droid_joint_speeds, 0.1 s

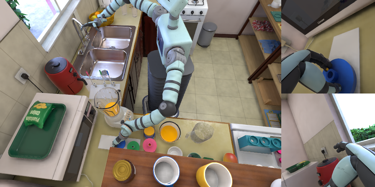R joints 92 66 -125 69 -98 -72 -46, 585 -261 1274, 0 98 -19, 94 7 34, 81, tips 13 -31 89, 18 110 90, 3 110 91. L joints 35 77 -67 74 59 -34 73, 460 575 944, 0 0 -100, -86 -51 0, 40, tips 13 -13 104, 20 -66 106, 6 -65 105. Torso joints 416. Base. Camera 289 850 2026, -3 -52 -85, -99 13 -5

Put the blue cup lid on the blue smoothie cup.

[0.00, 0.00, 0.00, 0.00, 0.00, 0.00, 0.00, 0.00, 0.000, 0.000, 0.000, 0.000, 0.000, 0.000, 0.000, 0.000, 0.000, 0.00, 0.00, 0.00, 0.00, 0.00, 0.00, 0.00, 0.50, 0.000, 0.000, 0.000, 0.000, 0.000, 0.000, 0.000, 0.000, 0.000, 0.000, 0.000, 0.000, 0.00]
